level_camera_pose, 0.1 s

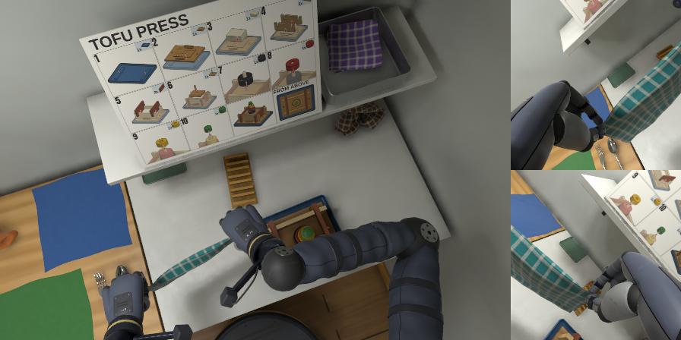R -36 858 121, -5 100 7, -62 -9 78, 0, tips 16 40 123, 16 54 124, 7 45 63, -10 43 56, -22 42 51. L -226 858 5, -3 100 9, 28 10 -95, 0, tips 15 -40 123, 17 -54 124, 7 -45 63, -10 -43 56, -22 -42 51. Base. Camera 1180, 1 96 30, 100 -1 0
R491715280495600507438491578000t500500500i500500500m500500500r500500500l500500500 L443714251497600509528510405000t500500500i500500500m500500500r500500500l500500500 B500500500

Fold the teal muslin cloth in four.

R487717282494600506435492575000t501509497i501492497l500500501 L442718250497600508532509406000t501491497i501508497m500501501l501501501
